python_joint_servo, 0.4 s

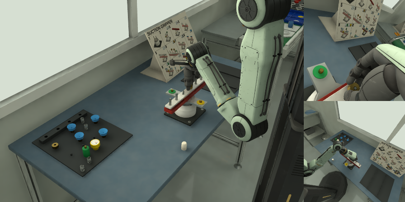R joints 46 -11 134 -22 -92 32, 298 -311 148, 1 0 -100, 10 -100 0, 15, tips 22 40 148, 31 70 149, 8 79 151, -13 52 68. Torso joints 737. Base. Camera 202 921 916, 18 -80 -57, -98 -21 -1
arm.servo_j([0.801, -0.200, 2.344, -0.383, -1.601, 0.556])
arm.gripper.move(0.015)
arm.move_thumb(0.022, 0.040, 0.148)
arm.move_index(0.031, 0.070, 0.149)
arm.move_middle(0.008, 0.079, 0.151)
arm.move_ring(-0.013, 0.052, 0.068)
torso.move(0.737)
base.move(0.000, 0.000, 0.000)

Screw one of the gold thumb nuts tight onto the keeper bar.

arm.servo_j([0.808, -0.200, 2.347, -0.387, -1.611, 0.553])
arm.gripper.move(0.020)
arm.move_thumb(0.023, 0.037, 0.147)
arm.move_index(0.031, 0.073, 0.148)
arm.move_middle(0.009, 0.083, 0.150)
arm.move_ring(-0.013, 0.051, 0.068)
